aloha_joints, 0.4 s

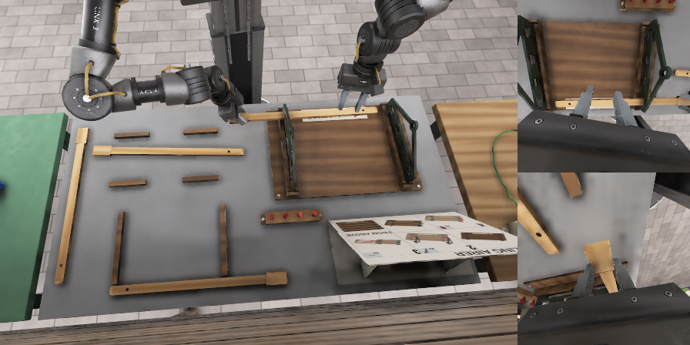R joints 56 29 -102 124 -49 -42 82, 304 -64 73, 7 42 -91, -99 16 0, 35. L joints 102 36 -120 131 -61 -19 -22, 432 226 224, 19 -8 -98, -37 -93 0, 36. Torso joints 886. Base. Camera 828 -149 920, -35 10 -93, 23 97 2
[1.778, 0.627, -2.103, 2.291, -1.071, -0.327, -0.381, 0.33, 0.978, 0.512, -1.784, 2.164, -0.863, -0.736, 1.434, 0.32, 0.886, 0.000, 0.000, 0.000]

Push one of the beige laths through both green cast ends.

[1.778, 0.625, -2.103, 2.292, -1.071, -0.328, -0.379, 0.33, 0.994, 0.425, -1.790, 2.118, -0.878, -0.735, 1.487, 0.00, 0.886, 0.000, 0.000, 0.000]
